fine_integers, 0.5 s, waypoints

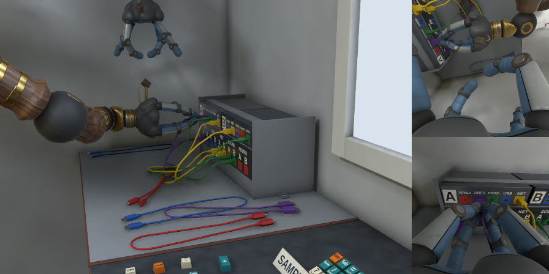R 800 265 951, 100 -5 -5, -7 -74 -67, 1, tips 0 -9 180, 9 0 180, 0 11 181, -11 0 179. L 674 326 1140, 1 0 -100, -85 -53 0, 23, tips 0 22 163, 146 0 158, 0 -21 162, -144 0 159. Base. Camera 460 -1057 1209, 27 93 -23, 96 -29 -3
80036,26501,95107,-18341,7692,-17878,51,0,-882,18021,886,44,18028,-1,1129,18075,-1141,-8,17924,67353,32644,114000,-27458,15226,-78,2337,0,2172,16297,14590,-14,15761,-18,-2125,16246,-14409,-2,15935,0,0,0

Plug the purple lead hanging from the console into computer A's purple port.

81128,26292,95184,-18173,7867,-17582,0,0,1418,16521,-2314,43,15728,8,-2226,15721,1859,-9,15824,67403,32647,113965,-27463,15226,-67,2390,0,2187,16308,14654,-15,15763,-18,-2150,16258,-14620,-2,15781,0,0,0
